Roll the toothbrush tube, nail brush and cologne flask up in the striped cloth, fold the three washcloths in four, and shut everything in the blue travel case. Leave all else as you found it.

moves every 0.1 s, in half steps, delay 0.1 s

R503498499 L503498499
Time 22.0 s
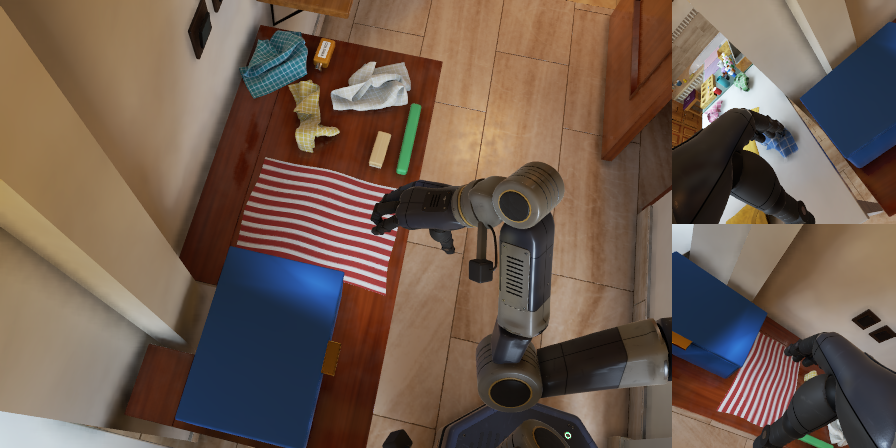C568 R529716330500600500405500531096t515488623i521606624m504606625r487607622l472604602e564724280 L489724239500600500595500469096t515512623i521394624m504394625r487393622l472396602e568722248

R508500517e497490503 L493498477
R517500545e490474508 L476496445
R523500561e485460513 L464494424
R524502564e486456516 L462496419
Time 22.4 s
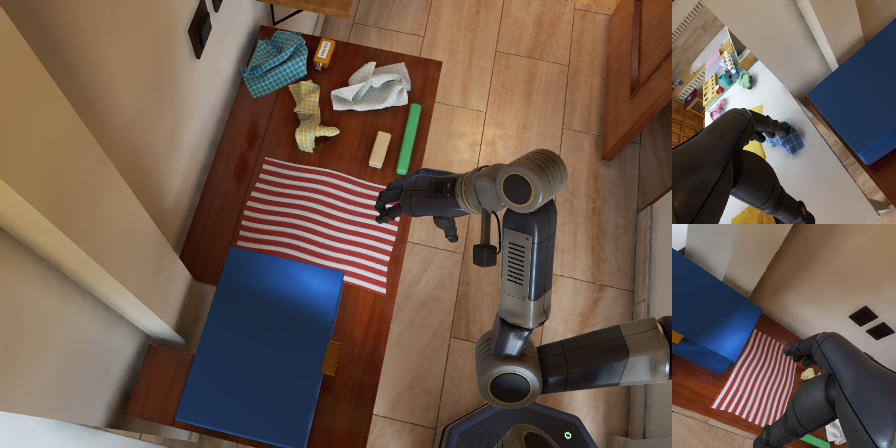C568 R531716337500600500405500531096t515488623i521606624m504606625r487607622l472604602e563721280 L485724232500600500595500469096t515512623i521394624m504394625r487393622l472396602e564721246

R524500564e487452518 L464496420
R526500564e489450524 L466494421
R526500564e491448529 L465494423
R525500566e493446530 L465494423
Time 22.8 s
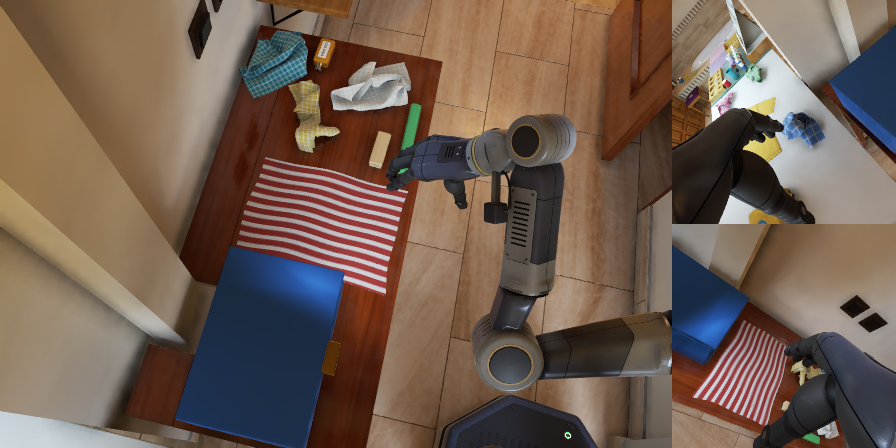C568 R536717351500600500405500531096t515488623i521606624m504606625r487607622l472604602e560710285 L476723214501600500595499469096t515512623i521394624m504394625r487393622l472396602e553717238

R525502566e498462539 L465494423
R523502565e503480552 L463494422
R523500565e507490558 L464496420
R526500564e509490557 L465494423
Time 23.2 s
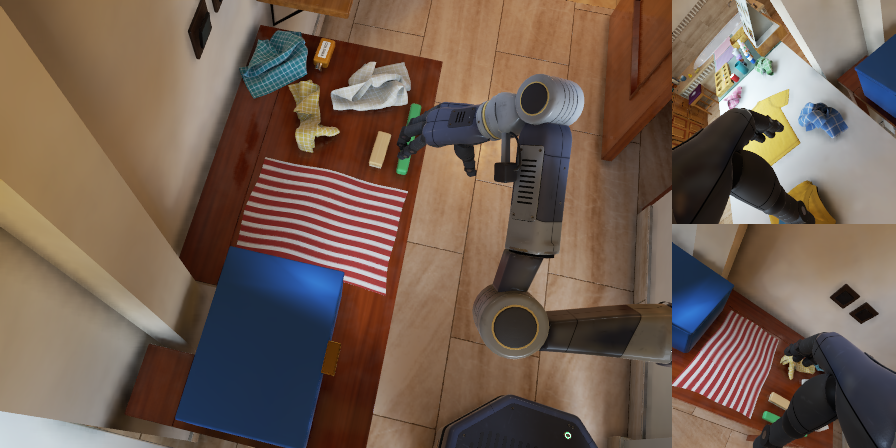C568 R541717366500600500405500531096t515488623i521606624m504606625r487607622l472604602e559701294 L468722197501600500595499469096t515512623i521394624m504394625r487393622l472396602e542712228

R526500564 L465494423
R525500566 L466494421
R525502566 L465494423
R526502564 L465494423
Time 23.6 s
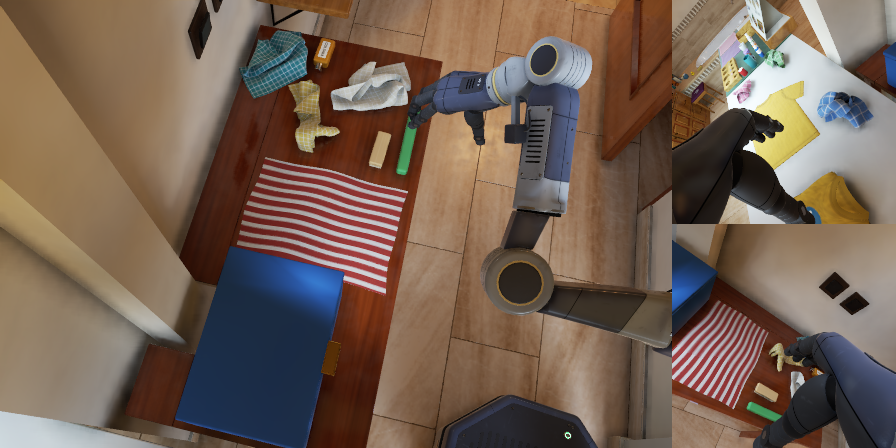C568 R546718382500600500405500531096t515488623i521606624m504606625r487607622l472604602e562699308 L459721180501600500595499469096t515512623i521394624m504394625r487393622l472396602e533707214

R524500564 L465494423
R523500565 L465494423
R525500566e530482555 L466494421e493486457
R526500564e535482553 L465494423e497484472
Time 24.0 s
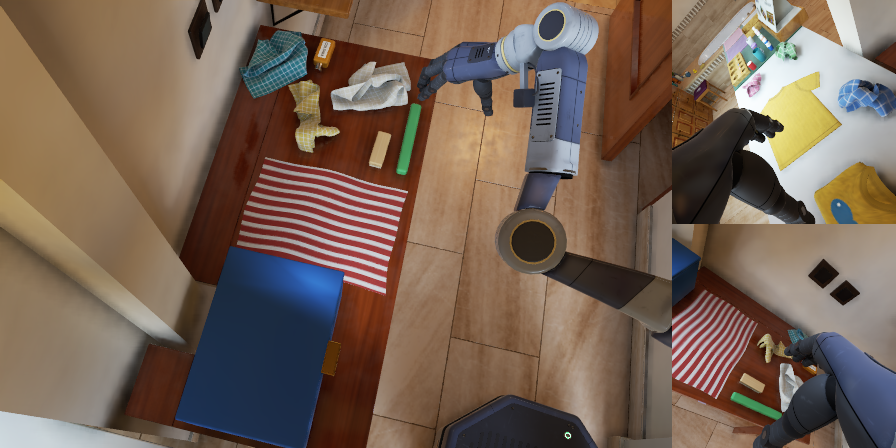C568 R551718396501600500405501531096t515488623i521606624m504606625r487607622l472604602e568697322 L451720163501600500595499469096t515512623i521394624m504394625r487393622l472396602e528701198

R524502564501500503500e538486557 L462496424e498460398
R520504562e540488551 L463498422
R516502547 L474498436
R510498522 L490498469
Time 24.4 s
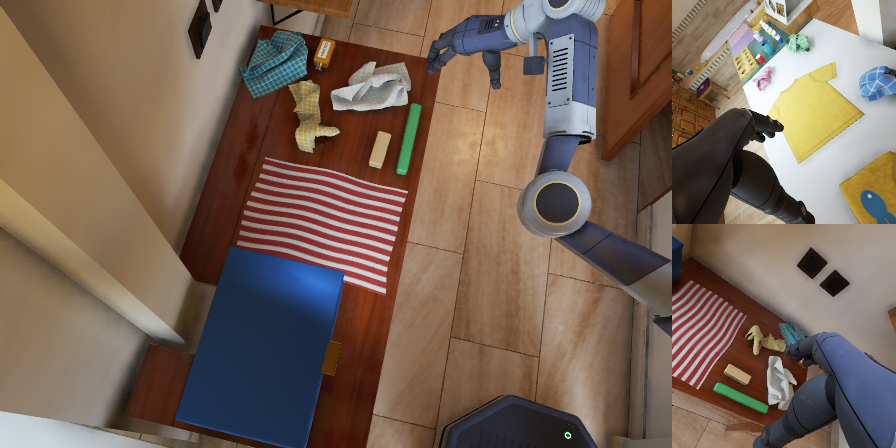C568 R556719410500600500405500531096t515488623i521606624m504606625r487607622l472604602e577693334 L442719147501600500595499469096t515512623i521394624m504394625r487393622l472396602e527692177

L499498493
R502500501
R502502501
hold
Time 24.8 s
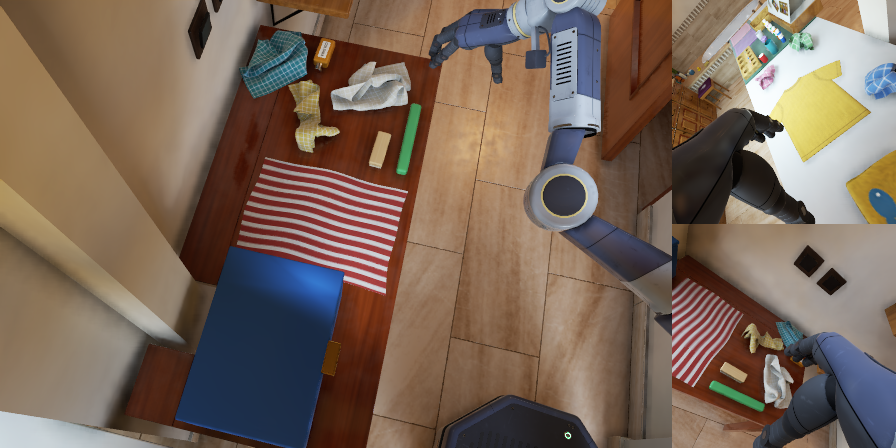C568 R556719412500600500405500531096t515488623i521606624m504606625r487607622l472604602e579692336 L441719144500600500595500469096t515512623i521394624m504394625r487393622l472396602e528690170

Le501508494
Le502516486
Le504518482
Le504514482
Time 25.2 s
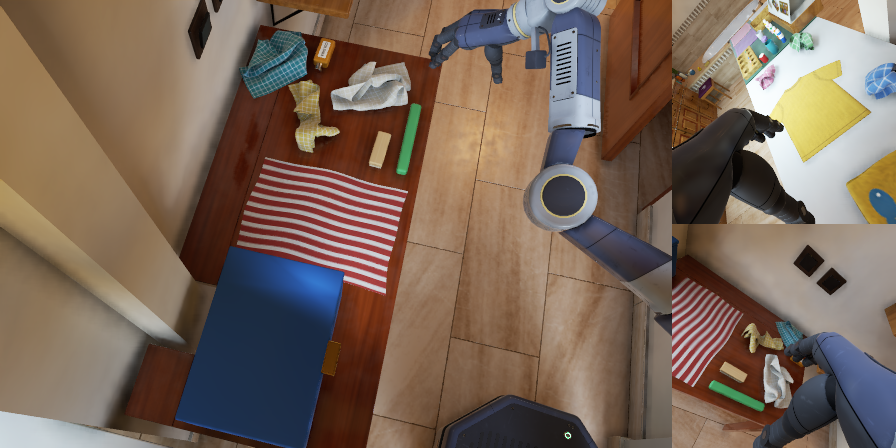C568 R557719412500600500405500531096t515488623i521606624m504606625r487607622l472604602e579692336 L441719144500600500595500469096t515512623i521394624m504394625r487393622l472396602e528692169

Le505512480
Le505510480
Le505508480
Le506508481
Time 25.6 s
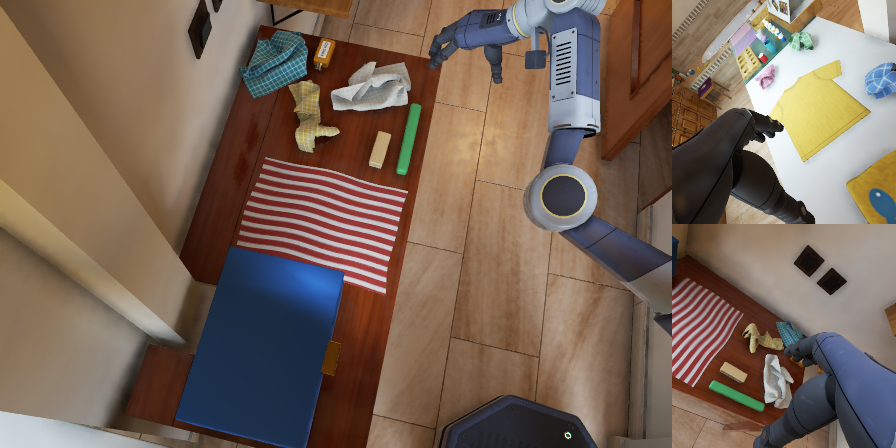C568 R556719412500600500405500531096t515488623i521606624m504606625r487607622l472604602e579692336 L441719144500600500595499469096t515512623i521394624m504394625r487393622l472396602e529695165

Le508508477
Le508506477
Le507502479
Le507500479
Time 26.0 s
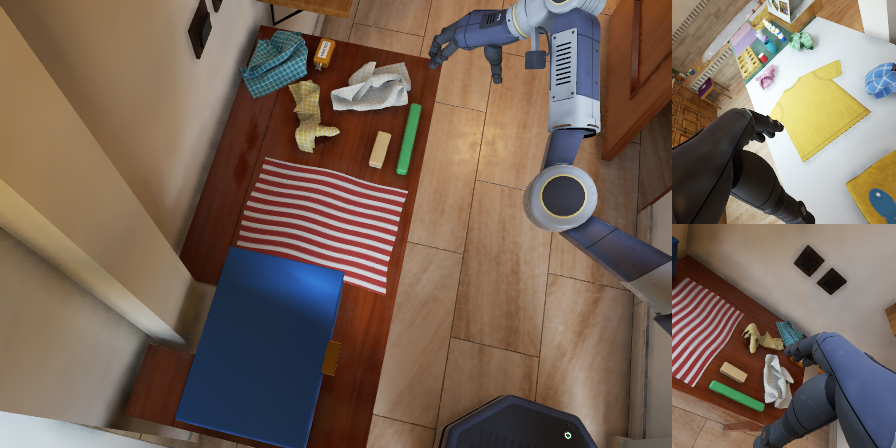C568 R556719412500600500405500531096t515488623i521606624m504606625r487607622l472604602e579692336 L441719144500600500595499469096t515512623i521394624m504394625r487393622l472396602e530697160

Le507498479
Le509496480
Le508494482
Le508494482
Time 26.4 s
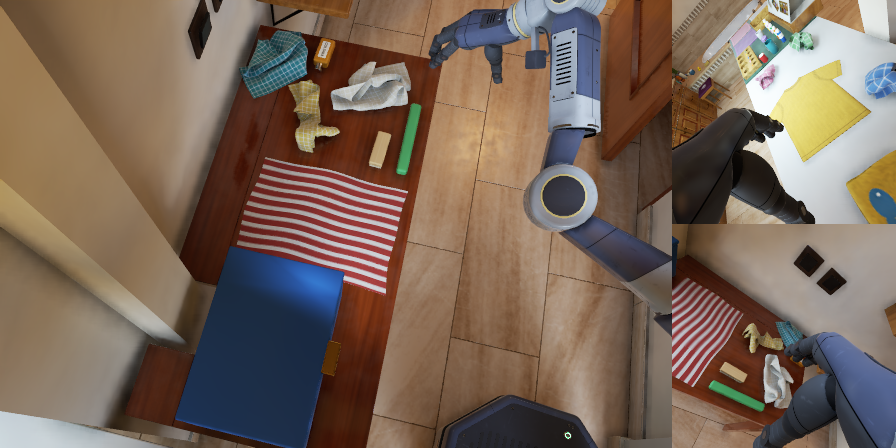C568 R557719412500600500405500531096t515488623i521606624m504606625r487607622l472604602e579692336 L441719144500600500595500469096t515512623i521394624m504394625r487393622l472396602e532698156

Le507492484
Le509490480
Le509488480
Le508488482
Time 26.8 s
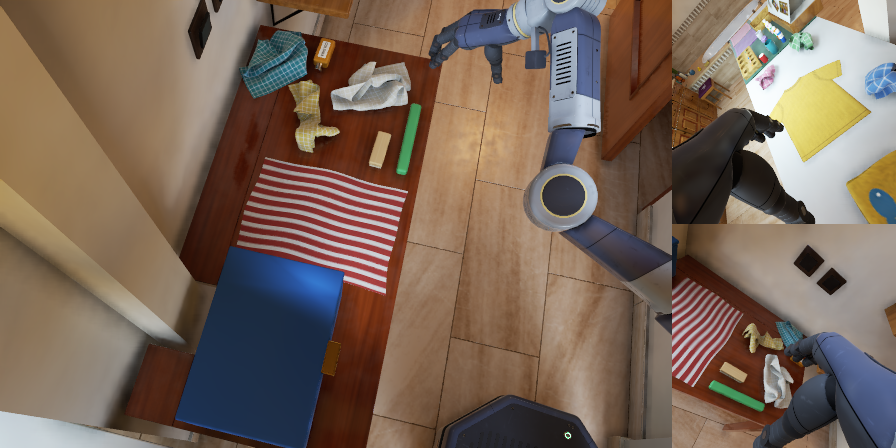C568 R557719412500600500405500531096t515488623i521606624m504606625r487607622l472604602e579692336 L441719144500600500595500469096t515512623i521394624m504394625r487393622l472396602e534697152

Re502500501 L504498502e513478475
Le518472471
Le514474480
R502500486 L518498513502502501500
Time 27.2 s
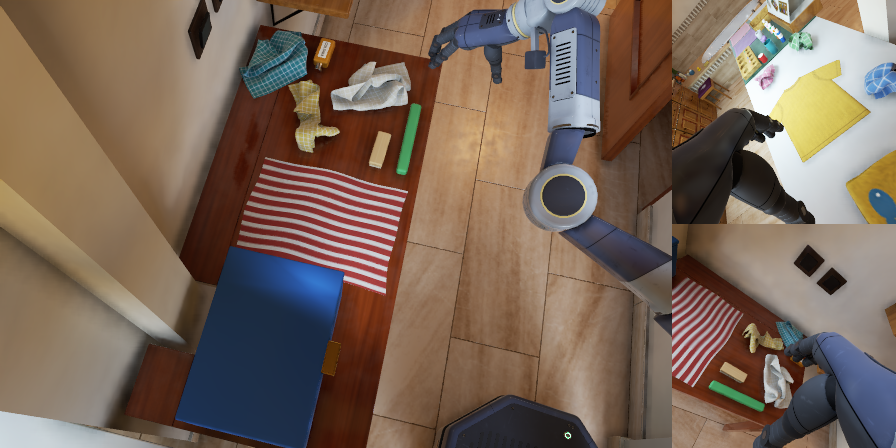C568 R556719412500600500405500531096t515488623i521606624m504606625r487607622l472604602e579692336 L441719144500600499595499469096t515512623i521394624m504394625r487393622l472396602e536694148

R500504471 L539502535502508501500e527536455
R499508462 L554504546500512500500
R499508453 L561504554500512500500
R500508452 L565504560502512501500
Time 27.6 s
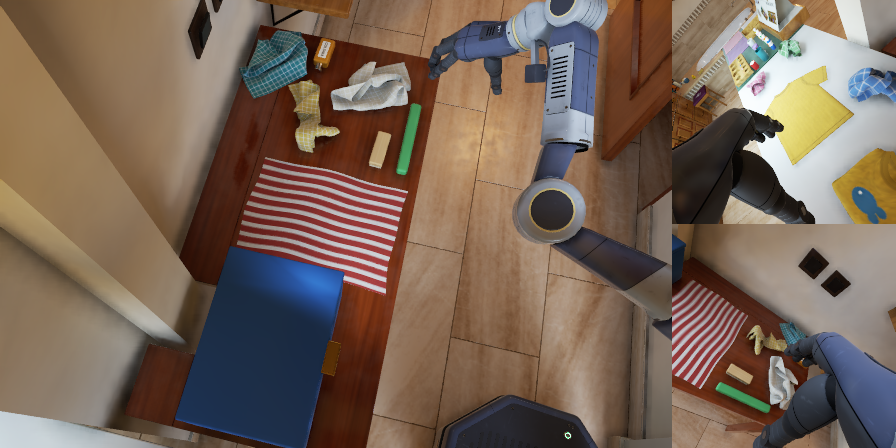C568 R556720406500600501405499531096t515488623i521606624m504606625r487607622l472604602e575694332 L450720152500600499593500463096t515512623i521394624m504394625r487393622l472396602e542699139

R499508453 L565504560501514498500
R499510453 L565504560501514498500
R499510453 L564502562500512500500e519528487
R499508453 L565502560500512500500e516522490
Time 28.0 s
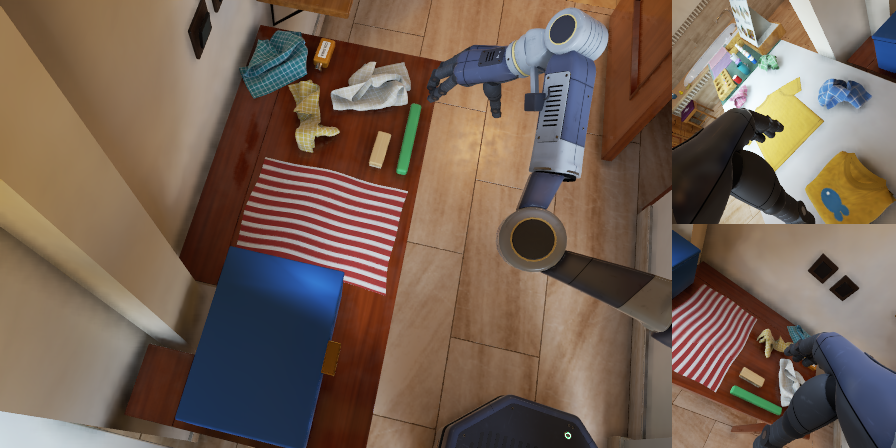C568 R555722395499600501405499531096t515488623i521606624m504606625r487607622l472604602e569699323 L464721166500600500589500454096t515512623i521394624m504394625r487393622l472396602e549709133

R500508452 L565504560501514498500e514522493
R498508451 L563504559503514499500e511520496
R497510453 L563504559502514501500
R499510453 L565504560500514500500
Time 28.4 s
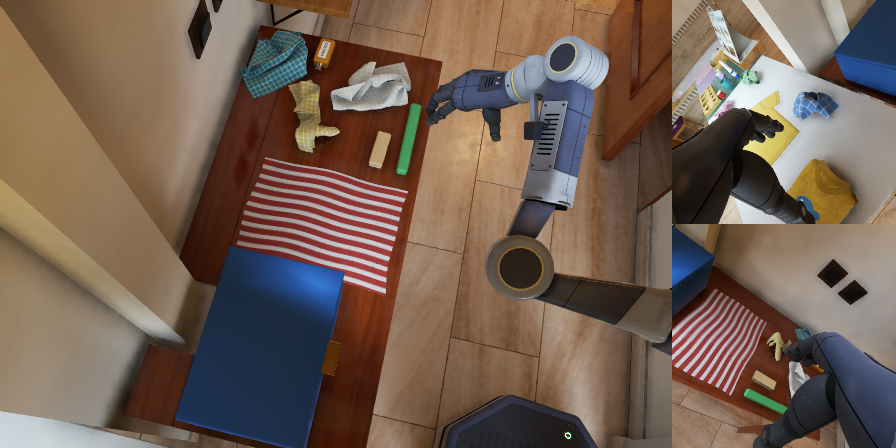C568 R554724384499600501405499531096t515488623i521606624m504606625r487607622l472604602e564702314 L478722179500600500584500446096t515512623i521394624m504394625r487393622l472396602e553714130

R499508453498500499500e487510457 L564504562501512498500
R499508453e488506455 L562504561501512498500
R499508453e486496448 L563504559500514500500
R497508453e486488443 L565504560500514500500
